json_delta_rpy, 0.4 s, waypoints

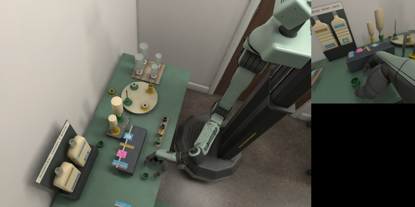R 410 480 48, 41 64 -65, 84 -54 0, 36, tips 19 18 149, 20 95 150, 8 52 90, -13 48 80. Base. Camera 375 775 1361, 7 -46 -88, -97 -25 5

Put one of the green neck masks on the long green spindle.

{"arm": {"position": {"x": 18.2, "y": 27.5, "z": -25.8}, "grip": 0.23, "thumb": {"thumb_x": 0.0, "thumb_y": 8.1, "thumb_z": 0.0}, "index": {"index_x": 0.1, "index_y": -9.1, "index_z": 0.1}, "middle": {"middle_x": 0.0, "middle_y": -0.1, "middle_z": -0.2}, "ring": {"ring_x": 0.0, "ring_y": 0.0, "ring_z": 0.1}}, "base": {"forward": 0.1, "left": 0.0, "turn_left": 0.0}}
